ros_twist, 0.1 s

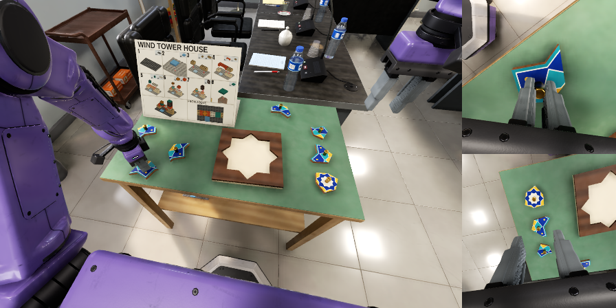R 480 -246 331, 0 0 -100, 0 100 0, 40. L 409 377 28, 0 -1 -100, 70 71 0, 15. Base. Camera 122 13 573, 58 10 -81, 18 -98 0

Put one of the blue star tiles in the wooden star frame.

right_twist: {linear: {x: 0.000, y: 0.000, z: 0.000}, angular: {x: 0.00, y: 0.00, z: 0.00}}
right_gripper: {position: 0.040}
left_twist: {linear: {x: 0.000, y: 0.001, z: 0.096}, angular: {x: 0.00, y: 0.00, z: 0.00}}
left_gripper: {position: 0.000}
cmd_vel: {linear: {x: 0.000, y: 0.000}, angular: {z: 0.00}}
